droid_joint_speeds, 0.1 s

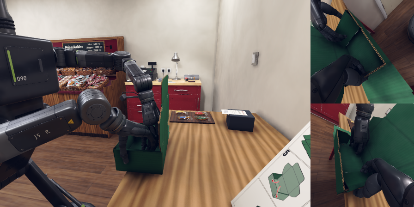R joints 45 29 -43 89 61 -65 -17, 533 -100 905, 6 7 -100, 59 80 10, 57, tips 15 6 125, 21 76 125, 4 80 126, -12 92 121, -25 80 109. L joints 88 26 -107 80 81 -49 -27, 551 100 885, 24 38 -89, -21 92 34, 26, tips 25 -41 123, 21 -54 121, 4 -110 125, -12 -94 122, -28 -71 109. Torso joints 336. Base. Camera 691 -535 1189, -20 95 -25, 98 20 -2

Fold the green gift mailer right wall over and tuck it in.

[0.19, -0.10, -0.11, -0.28, 0.17, -0.20, -0.41, 0.48, 0.000, 0.000, 0.000, 0.000, 0.000, 0.000, 0.000, 0.000, 0.000, 0.000, 0.000, 0.000, 0.000, 0.000, 0.000, 0.00, 0.00, 0.00, 0.00, 0.00, 0.00, 0.00, 0.89, 0.000, 0.000, 0.000, 0.000, 0.000, 0.000, 0.000, 0.000, 0.000, 0.000, 0.000, 0.000, 0.000, 0.000, 0.000, 0.000, 0.000, 0.000, 0.00]
